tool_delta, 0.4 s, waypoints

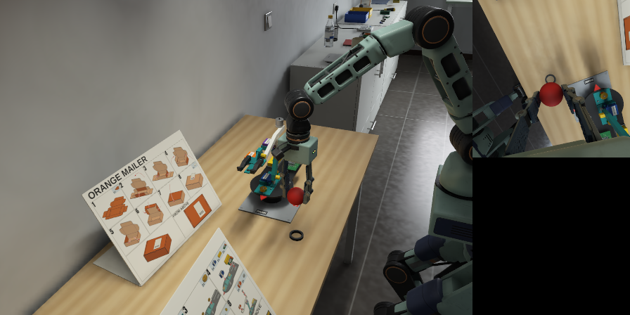R 145 699 981, 1 100 1, -84 0 54, 52. Base. Camera 865, -2 50 86, 100 4 0

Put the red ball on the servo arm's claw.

R515526382500500503498 B500500500
